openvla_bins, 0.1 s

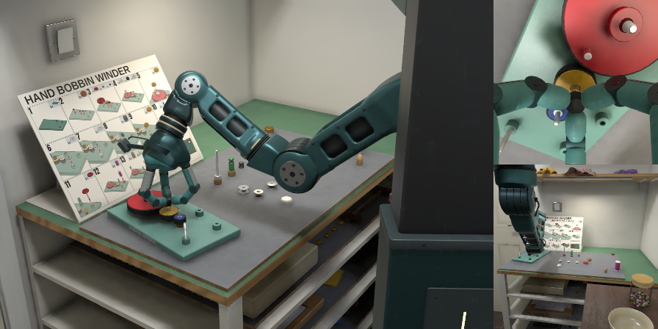R -163 81 1311, -2 91 41, 71 -28 65, 13, tips 0 -14 135, 13 7 135, -13 7 136. Base. Camera 664, -2 -91 -40

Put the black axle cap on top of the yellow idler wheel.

128 130 129 128 128 128 0 128 128 128 128 128 128 128 128 128 128 128 128
